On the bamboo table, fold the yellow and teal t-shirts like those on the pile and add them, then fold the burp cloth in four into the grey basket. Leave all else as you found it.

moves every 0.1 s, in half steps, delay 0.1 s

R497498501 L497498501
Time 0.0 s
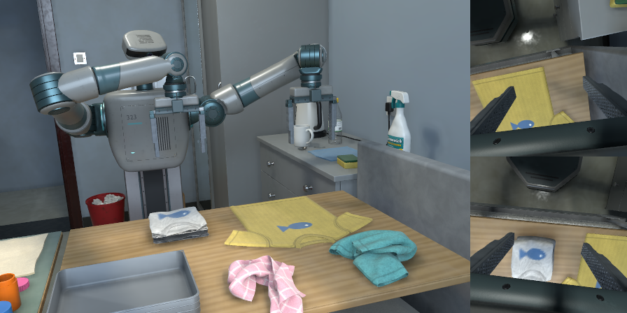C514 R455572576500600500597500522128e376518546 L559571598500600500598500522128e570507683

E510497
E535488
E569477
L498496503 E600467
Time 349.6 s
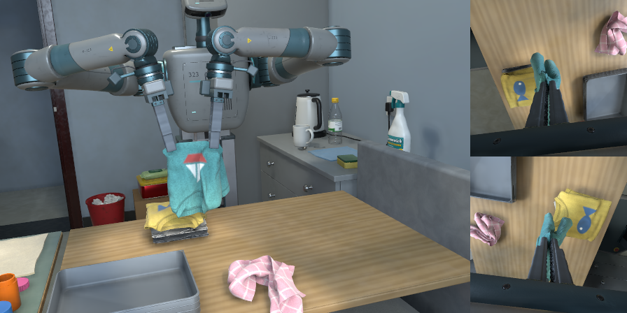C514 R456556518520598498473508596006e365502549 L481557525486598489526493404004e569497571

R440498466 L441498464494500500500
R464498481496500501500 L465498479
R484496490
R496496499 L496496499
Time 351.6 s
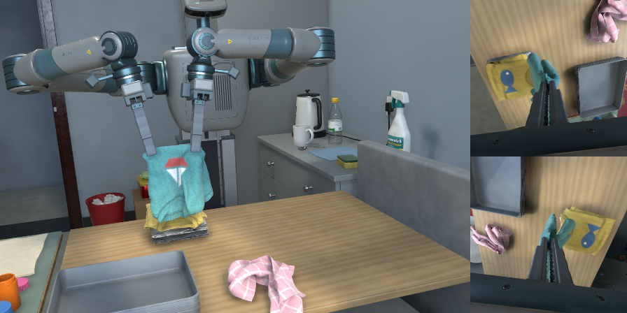C514 R447557511522597491474514595006e357504554 L472558518487598483526486404004e558497567

R502536482463500491500 L507532481464500489500
R503544480461500490500 L505538480461500490500e500500500
R505552480463500491500 L506548483461500490500
R503558484465500490500e469540523 L505556485463500491500
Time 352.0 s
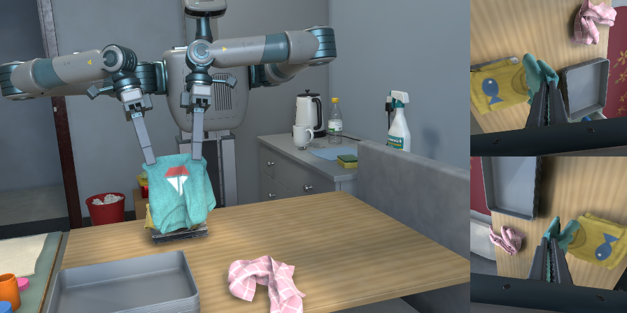C514 R447562508526593475475531592006e352508557 L473562515492594466525469408004e558496567

R503562491469500491500 L503562491468500493500
R501562496473500493490 L502564494475500493500
R501554503481500493500 L502554501482500496500
R502542505487500495500 L501544504488502498500
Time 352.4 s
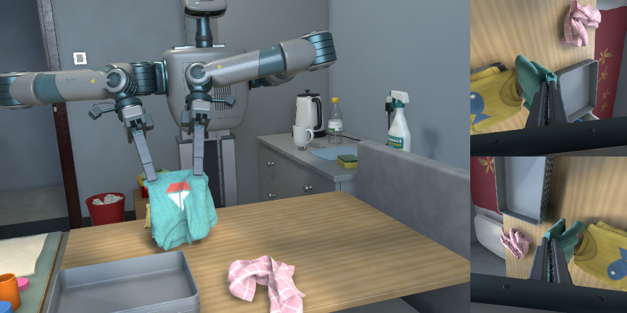C514 R447572506530586459477548585005e347515561 L473572513496586450523452415004e557500566

R502524505 L500526506
R502512505 L502512505496500499500
hold
hold
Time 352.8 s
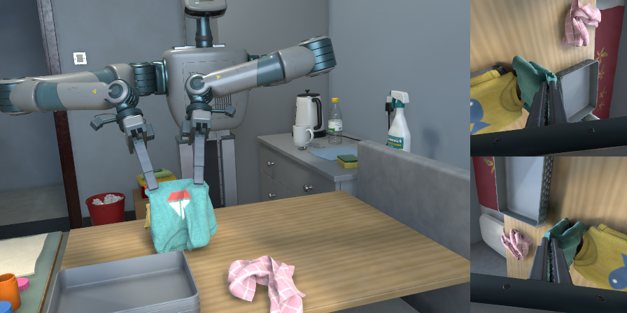C514 R447578506532583455478553582005e345519562 L473578513497584446522447418004e557503566

L501498503
hold
L501498503
hold
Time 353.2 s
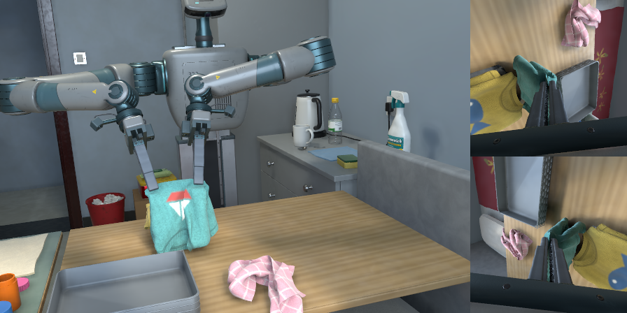C514 R447578506532583455478553582005e345519562 L473578513498584445523447418004e557503566

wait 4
R498504506 L498504506
R496510511498498499500 L496512511498502499500
R489514526500498500500 L491514525
R486512540 L487512538499502502500
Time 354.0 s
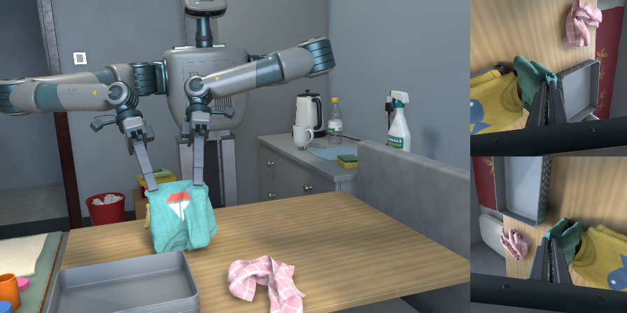C514 R447579506532583455478553582005e345519562 L473579514498584445522447418004e556504566

R485508550502500501500 L485508550501500503500
R487504555 L485506554504500501500
R486504557504500501500 L486506557
R486506557506500502500 L486506557504500499500e484502497
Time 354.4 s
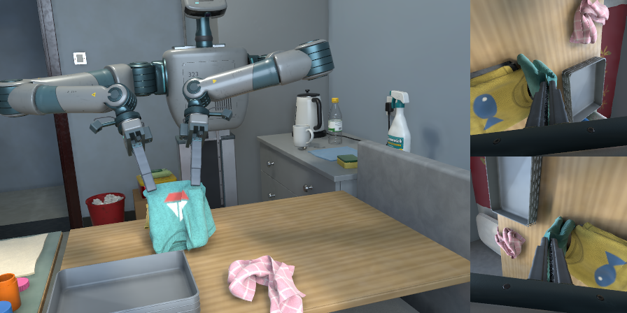C514 R444581514532584455478552582005e341520566 L470581521497584446522448418004e555506565

R486510557 L486510559504500501500e486500497
R487512555506500502500 L486512557506500502500e486504497
R489512549 L489512549
R492510540 L493510538
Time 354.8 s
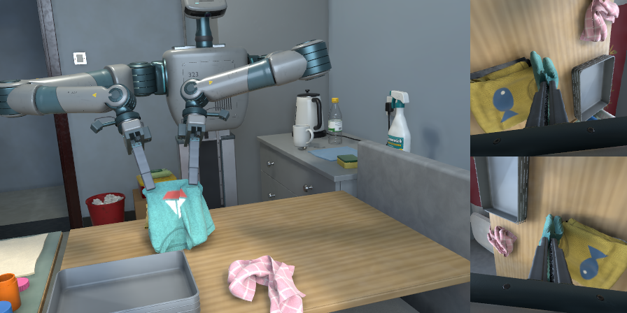C514 R442583522531585458477550584005e338521569 L468583530496585448523450416004e553506565

R495506526 L498506525
R497502514502500501500 L499502515502500501500
hold
hold
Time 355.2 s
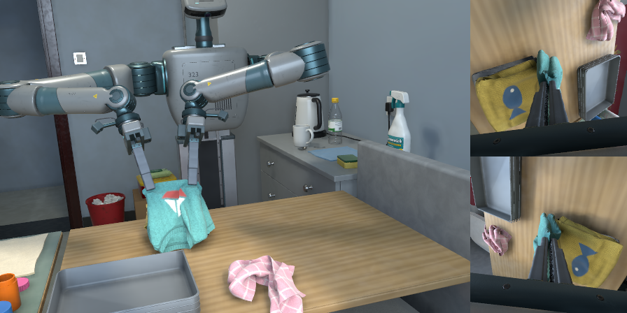C514 R441584526531586459477549584005e337522570 L467584533496586449523451416004e552507565

hold
R500500511 L501502509
R498504518504500501500 L498504518502500501500
R493510532506500502500 L493510532506500500500
R492514540509500503500 L490514541510500501500
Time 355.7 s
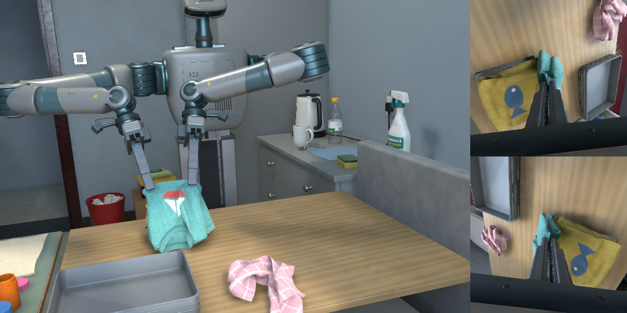C514 R440584527531586459477548585005e337522570 L467584534495586450523452415004e552507565

R490518545509500503500e494498506 L490518545512500502500
R490520547511500504500 L490520547511500504500
R490524547513500505500 L490524547513500505500
R489526549518498504500 L489526549516500503500
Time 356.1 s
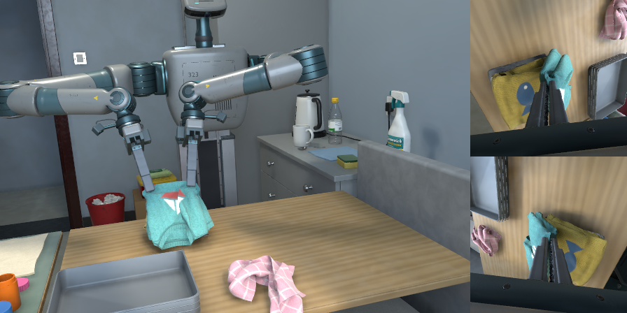C514 R439587533529588464476543587005e336522571 L465587540495589455523457413004e551509564

R489528549520498505500 L490530547518500504500
R488530547520500505500 L490530547518500504500
R490530545517500506500 L490530545518500504500
R490530545517500506500 L492530546517500506500
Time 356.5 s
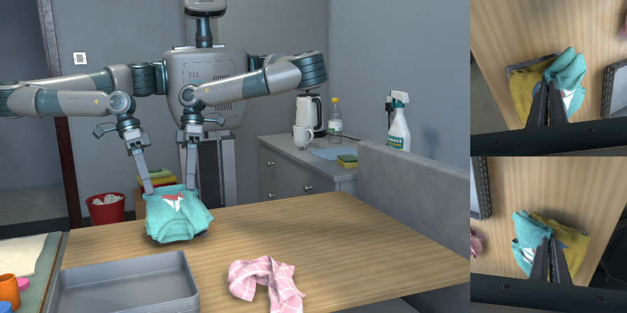C514 R437592541527592473475534590005e335522572 L463592548493592463524465409004e551513564

R492530546517500506500 L492530546517500506500
R492530546518500504500 L493530544517500506500
R494526540516500503500 L494528540518500504500
R496522530513500505500 L495522532514500503500
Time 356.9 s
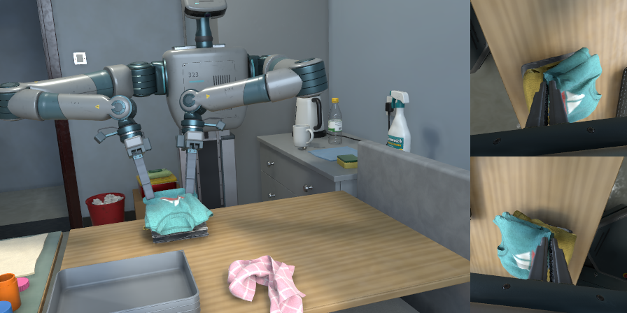C514 R435596547525595480474526593005e335524572 L462596554490595470525473407004e551518564

R497514520509500503500
L500506513506500502500
hold
hold
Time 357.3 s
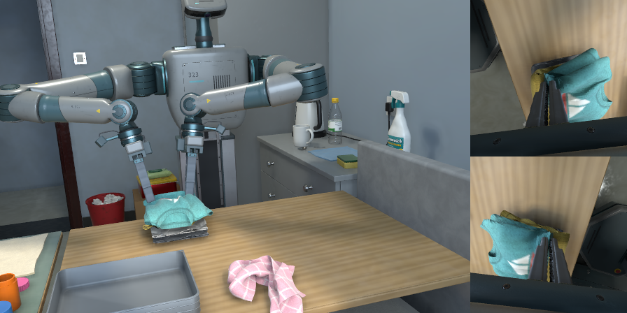C514 R434600551523596487474519595005e336525572 L461600558489597477526480405004e551521564

L501498503
hold
hold
R500496506500500500510 L501496504500500500511
R501494509502502501518 L499494508502500501518
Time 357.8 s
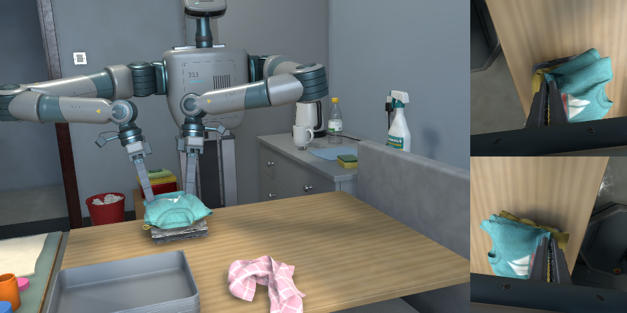C514 R434600551523596487474519595005e336525572 L461600558488597478526481405004e552522564

R499490515506502502500 L497490514504500501500e498492499
R498486518508500501503 L496486518506500502504
R497482520510500501500 L495484520508500503500
R497482520510500501500 L496482522509500503500
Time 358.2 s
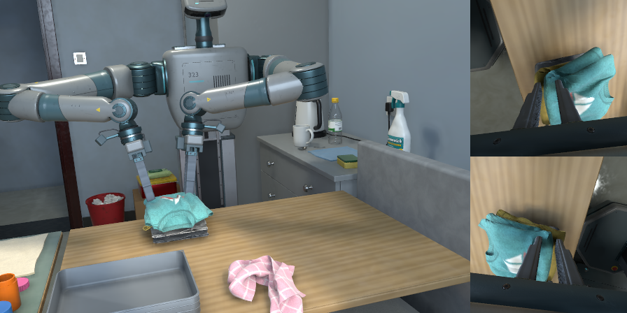C514 R434599553523597490474516595026e336524572 L460599560488597479526483405026e552521564

R498480518509500503500 L497480520509500503500
R498478516509500503503 L498480516510500501503
R499476515508500503500 L498478512510500501500
R498476512508500503500 L499476510508500503500
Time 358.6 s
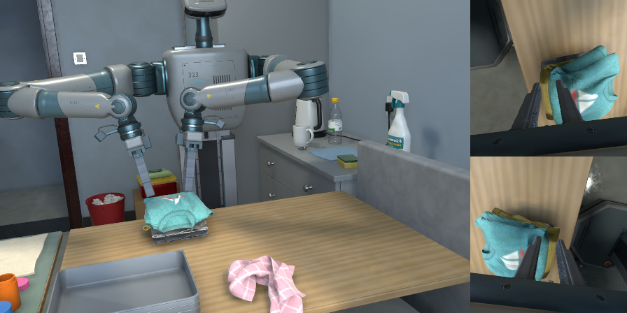C514 R433596556521598495474511596029e336523572 L459596563486598485526489404029e552520564

R499478508506500502500 L499478508506500502500
R501482504 L502482507504500501500
R501488503504500501500
R501494503 L501494503502500501500
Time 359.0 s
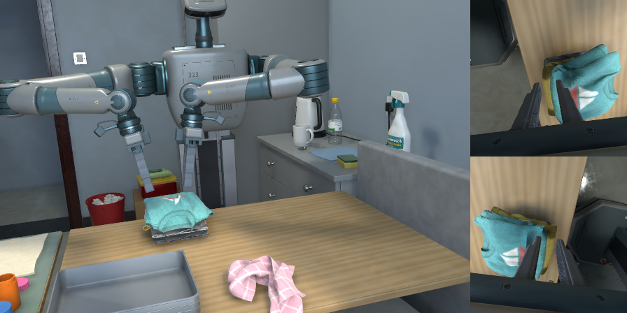C514 R433593557521598497474508596029e336521571 L459593564485598488526492404029e553518564

hold
hold
hold
R499480497499500502500e499482497 L509480499
R493462491499500504500e501474498 L517460495501500498500
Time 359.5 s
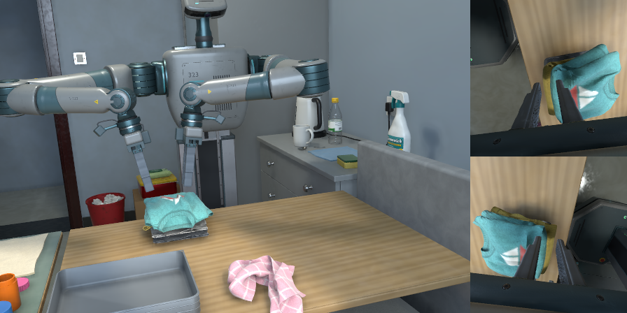C514 R433592557520598499474507596029e336521571 L459593564485598489526493404029e553518564

R486434478500500506500 L531432490503498497500
R480416467499500508500 L546416484506498496500
R475410451499500510500 L564414476505498493500
R473412438496500511500 L582420467501498492500
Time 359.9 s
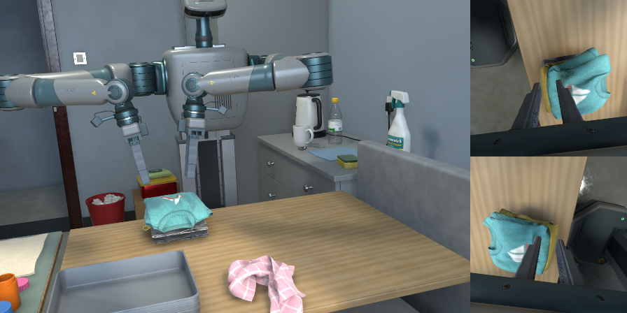C514 R431585554518598498474506596029e336516571 L463584562487599490527494404029e556512565

R475418427494500511500 L593432459500500489500
R475426421492500510500 L601442455497500490500
R478434418492500510500 L604450452497500490500
R479442414493500508500 L607458451497498490500
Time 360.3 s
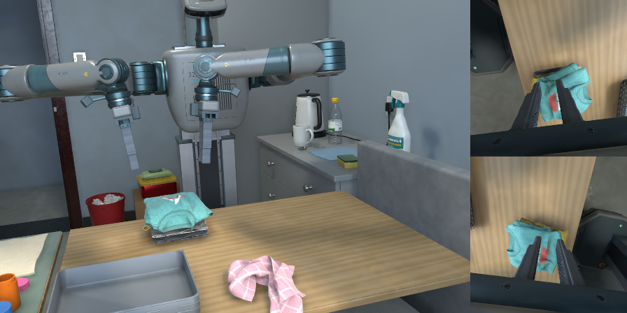C514 R427571543513599496473507596029e337510570 L476573556491599490527493404029e567504569

R482450413491500507500e522474480 L608464447497498490500e566470534
R485458410491500507500 L609470445497498490500e565478533
R485464410491502507500 L609474445497498490500e562480535
R488470409491502507500 L609478443497498490500
